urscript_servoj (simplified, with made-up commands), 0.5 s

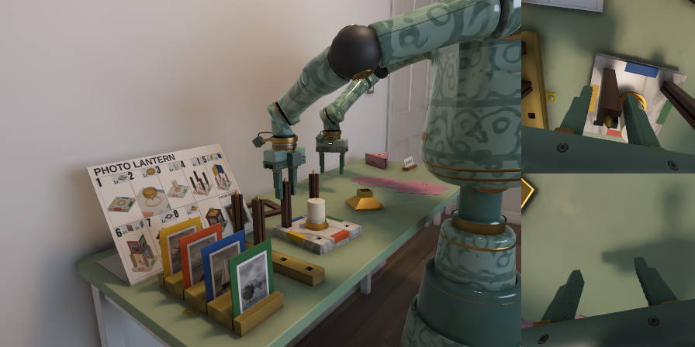R joints 77 56 -113 98 91 -64 -10, 400 -326 86, 1 1 -100, 97 -23 0, 62. L joints 80 19 -107 72 106 -78 42, 503 112 126, 0 -1 -100, -59 -80 1, 38. Torso joints 448. Base. Camera 347 1007 394, 24 -94 -23, -97 -23 -5
right: servoj([1.3425, 0.9745, -1.9794, 1.7053, 1.5936, -1.1254, -0.1771])
right: rq_move(110)
left: servoj([1.3932, 0.3323, -1.8625, 1.2609, 1.8522, -1.3536, 0.7263])
left: rq_move(166)
set_torso([0.448])
set_base([0.000, 0.000, 0.0000])

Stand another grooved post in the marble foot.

right: servoj([1.3413, 0.9738, -1.9795, 1.7041, 1.5929, -1.1241, -0.1776])
left: servoj([1.4570, 0.3510, -1.8812, 1.3090, 1.9064, -1.3786, 0.7471])
left: rq_move(152)
